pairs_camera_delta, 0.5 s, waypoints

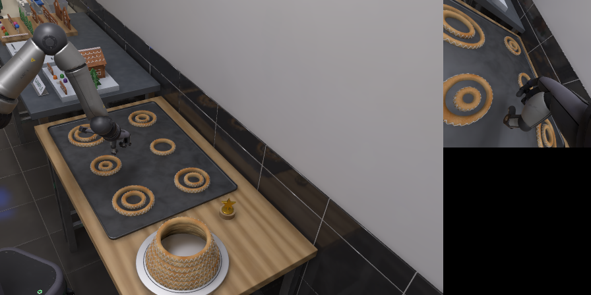R -370 11 1481, -8 80 60, 42 -52 75, 13, tips 14 21 91, 14 58 91, 6 37 63, -8 34 55. Base. Camera 1022, 9 -80 -60

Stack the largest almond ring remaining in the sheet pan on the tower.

position x=-149 y=-40 z=+114 rotation rx=+3.2 ry=-29.4 rz=-21.8 grip=-1 thumb thumb_x=+0 thumb_y=+0 thumb_z=+0 index index_x=-1 index_y=+0 index_z=+1 middle middle_x=+0 middle_y=+0 middle_z=+0 ring ring_x=+0 ring_y=+0 ring_z=+0 | base forward=+0 left=+0 turn_left=+0.0
